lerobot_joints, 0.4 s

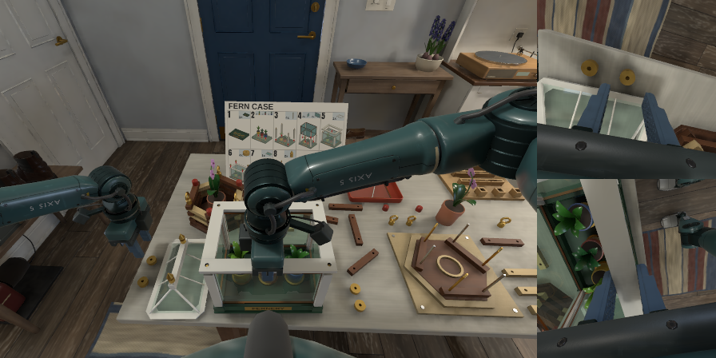R joints 93 15 -106 109 -93 75 5, 352 2 197, 0 0 -100, -100 0 0, 26. L joints 73 53 -99 86 -99 69 126, 472 322 85, -3 1 -100, 100 0 -3, 40. Torso joints 499. Base. Head 0 42. Camera 113 0 634, 74 0 -67, 0 -100 0
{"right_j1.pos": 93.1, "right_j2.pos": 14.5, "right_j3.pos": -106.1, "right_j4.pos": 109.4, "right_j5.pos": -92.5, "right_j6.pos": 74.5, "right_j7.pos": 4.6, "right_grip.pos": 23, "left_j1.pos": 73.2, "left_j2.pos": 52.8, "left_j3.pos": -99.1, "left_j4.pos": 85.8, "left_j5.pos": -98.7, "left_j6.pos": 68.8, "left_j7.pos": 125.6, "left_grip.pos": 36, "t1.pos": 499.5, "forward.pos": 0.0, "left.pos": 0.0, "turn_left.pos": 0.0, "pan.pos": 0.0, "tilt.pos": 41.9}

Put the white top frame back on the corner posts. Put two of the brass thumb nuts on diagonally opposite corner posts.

{"right_j1.pos": 91.9, "right_j2.pos": 14.1, "right_j3.pos": -107.4, "right_j4.pos": 109.2, "right_j5.pos": -94.8, "right_j6.pos": 73.5, "right_j7.pos": 5.4, "right_grip.pos": 16, "left_j1.pos": 73.2, "left_j2.pos": 52.9, "left_j3.pos": -99.1, "left_j4.pos": 85.9, "left_j5.pos": -98.7, "left_j6.pos": 68.7, "left_j7.pos": 125.7, "left_grip.pos": 36, "t1.pos": 499.7, "forward.pos": 0.0, "left.pos": -0.1, "turn_left.pos": 0.0, "pan.pos": 0.1, "tilt.pos": 41.9}
